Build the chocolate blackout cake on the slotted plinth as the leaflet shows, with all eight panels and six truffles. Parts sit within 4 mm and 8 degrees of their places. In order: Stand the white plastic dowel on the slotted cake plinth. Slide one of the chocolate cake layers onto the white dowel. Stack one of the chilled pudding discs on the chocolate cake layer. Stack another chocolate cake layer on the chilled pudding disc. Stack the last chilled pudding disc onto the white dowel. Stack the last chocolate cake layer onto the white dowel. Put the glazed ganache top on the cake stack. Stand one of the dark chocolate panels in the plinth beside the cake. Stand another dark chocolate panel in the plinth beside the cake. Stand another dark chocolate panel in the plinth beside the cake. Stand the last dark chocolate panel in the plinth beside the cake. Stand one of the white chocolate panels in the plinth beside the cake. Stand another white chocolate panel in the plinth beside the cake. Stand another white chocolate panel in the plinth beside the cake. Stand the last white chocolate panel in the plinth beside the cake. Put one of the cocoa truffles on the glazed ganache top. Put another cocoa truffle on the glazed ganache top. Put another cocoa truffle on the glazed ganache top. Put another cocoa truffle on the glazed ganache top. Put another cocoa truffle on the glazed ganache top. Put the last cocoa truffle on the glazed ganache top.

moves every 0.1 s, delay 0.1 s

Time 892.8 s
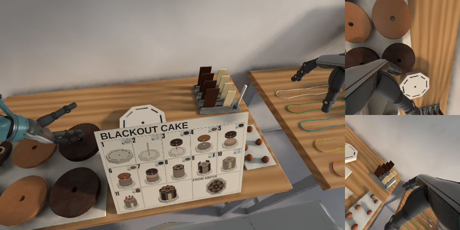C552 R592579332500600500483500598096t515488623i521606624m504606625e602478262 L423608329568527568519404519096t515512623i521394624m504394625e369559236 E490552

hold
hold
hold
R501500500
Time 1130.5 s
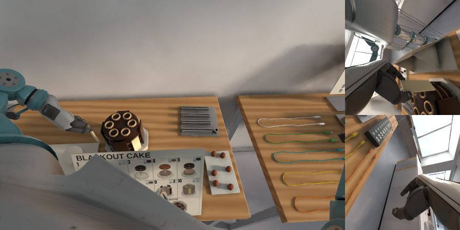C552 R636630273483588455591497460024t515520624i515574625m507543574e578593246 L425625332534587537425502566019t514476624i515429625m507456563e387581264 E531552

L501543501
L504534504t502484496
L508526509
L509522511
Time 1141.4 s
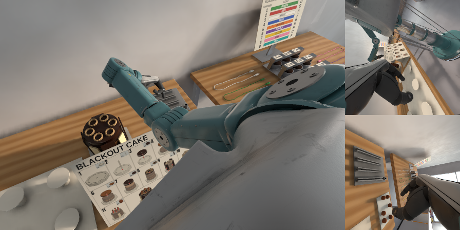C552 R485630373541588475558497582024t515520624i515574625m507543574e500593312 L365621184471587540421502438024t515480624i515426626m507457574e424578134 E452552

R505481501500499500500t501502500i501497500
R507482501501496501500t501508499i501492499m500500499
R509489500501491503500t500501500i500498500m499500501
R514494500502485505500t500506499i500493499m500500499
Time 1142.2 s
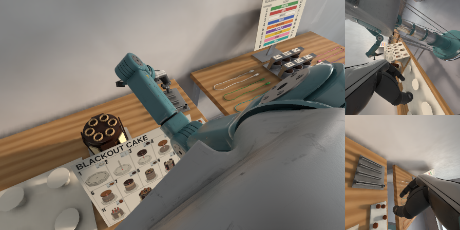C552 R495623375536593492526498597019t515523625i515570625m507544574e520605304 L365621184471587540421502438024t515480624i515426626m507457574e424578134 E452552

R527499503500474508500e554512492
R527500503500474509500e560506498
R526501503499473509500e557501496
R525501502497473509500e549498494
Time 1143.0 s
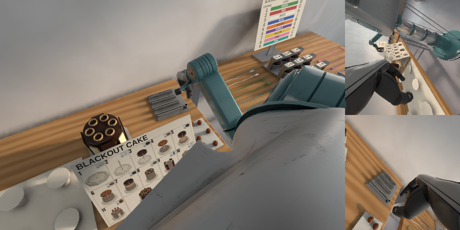C552 R515625377509599506446500584020t515523624i515570625m507544574e560606300 L365621184471587540421502438024t515480624i515426626m507457574e424578134 E452552

R515508503494477507500
R512508502496482505500
R510510501497488503500
R512519501498494502500
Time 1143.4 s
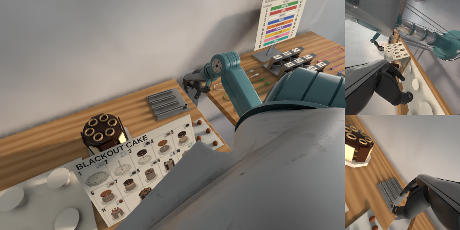C552 R520628378501600502426500568020t515523624i515570625m507544574e568602302 L365621184471587540421502438024t515480624i515426626m507457574e424578134 E452552

R513531502
R511543502
R506551501
R502554500
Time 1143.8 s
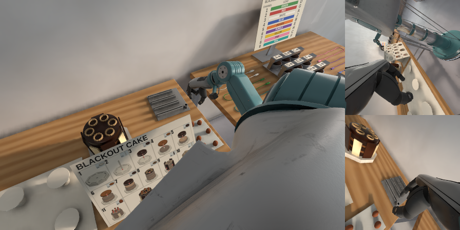C552 R525642379500600500424500565020t515523624i515570625m507544574e568603298 L365621184471587540421502438024t515480624i515426626m507457574e424578134 E452552

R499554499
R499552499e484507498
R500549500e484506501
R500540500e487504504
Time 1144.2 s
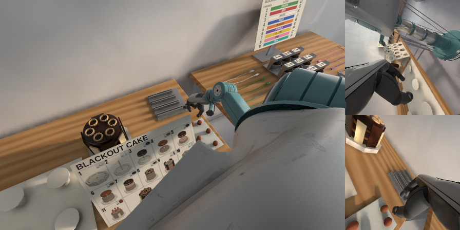C552 R525665379499600500424500565020t515523624i515570625m507544574e562606298 L365621184471587540421502438024t515480624i515426626m507457574e424578134 E452552

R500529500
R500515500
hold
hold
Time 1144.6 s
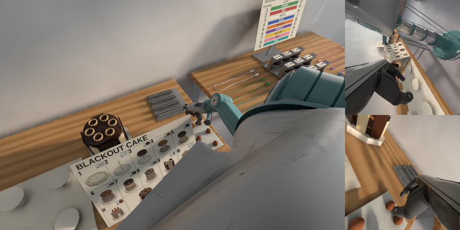C552 R525675379500600500424500565020t515523624i515570625m507544574e560606299 L365621184471587540421502438024t515480624i515426626m507457574e424578134 E452552

hold
R502496491500493500500
R504492482500486500500
R507489477500482500500
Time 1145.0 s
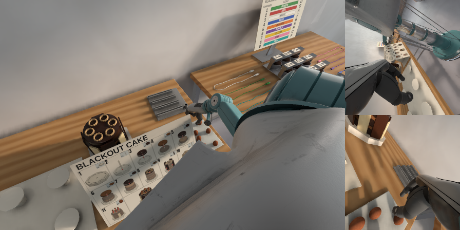C552 R526674375500600500418500558020t515523624i515570625m507544574e563605297 L365621184471587540421502438024t515480624i515426626m507457574e424578134 E452552

R507490476500480500500
R506495480499483500500
R504501487499488500500
R502508493500494500500
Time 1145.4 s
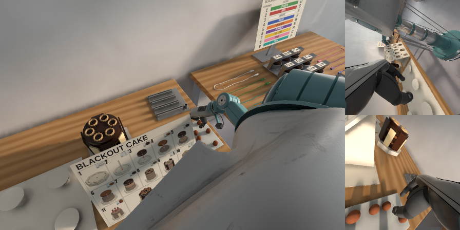C552 R528671368500600500408500538020t515523624i515570625m507544574e570603296 L365621184471587540421502438024t515480624i515426626m507457574e424578134 E452552

R502514495
R501511497
R500504499
hold
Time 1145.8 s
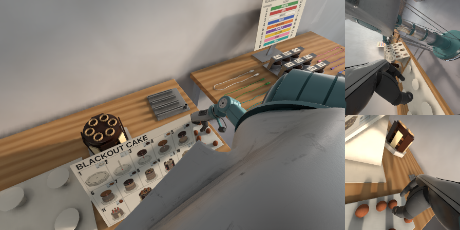C552 R529675366500600500406500535020t515523624i515570625m507544574e569603296 L365621184471587540421502438024t515480624i515426626m507457574e424578134 E452552

hold
R499507500
R498514500
R498516500
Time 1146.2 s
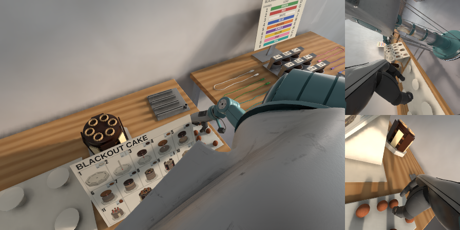C552 R528679366500600500406500535020t515523624i515570625m507544574e567604296 L365621184471587540421502438024t515480624i515426626m507457574e424578134 E452552

R500514501
R500509500
hold
hold
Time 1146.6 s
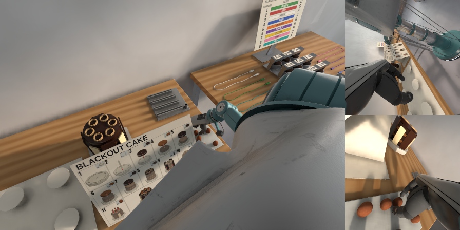C552 R528682366500600500406500535020t515523624i515570625m507544574e565604297 L365621184471587540421502438024t515480624i515426626m507457574e424578134 E452552

hold
Rt500505500i500496500
hold
Rt500505500i500496500
Rt500505500i500496500
Rt500504500i500496500
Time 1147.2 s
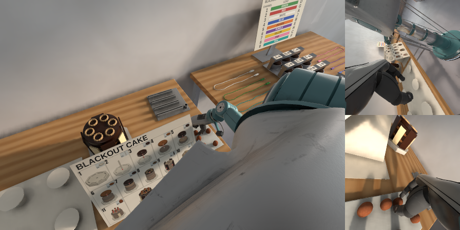C552 R528682366500600500406500535013t515527624i516567625m507544574e566604297 L365621184471587540421502438024t515480624i515426626m507457574e424578134 E452552

Rt500504500i500496500
Rt500502500i500498500
Rt500503499i500497499
Rt500507498i501493498m500500497
Rt500510497i501490497
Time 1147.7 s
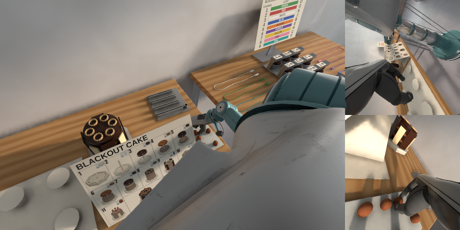C552 R528682366500600500406500535009t515530625i515564625m507544574e566604297 L365621184471587540421502438024t515480624i515426626m507457574e424578134 E452552

R501494500m500500497
R501483500t501510497i501490497m500500497
R499475500m500500497
R496471500m500500497
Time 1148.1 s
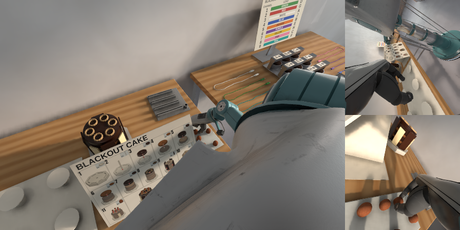C552 R528677366500600500406500535007t515532624i515563625m507544570e569604296 L365621184471587540421502438024t515480624i515426626m507457574e424578134 E452552

R488469499499501500500m500500497e505499494
R478468496499502500500e500502493
R469465494500503500500m500500497e496503493
R465462493500504500500
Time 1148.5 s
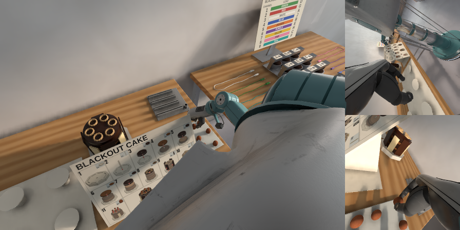C552 R522664365501600500407501537007t516532624i515563625m507544567e569604293 L365621184471587540421502438024t515480624i515426626m507457574e424578134 E452552

R464461493500504500500m500500497
R463460494500504500500
R461462493499504501500
R459465492499505501500
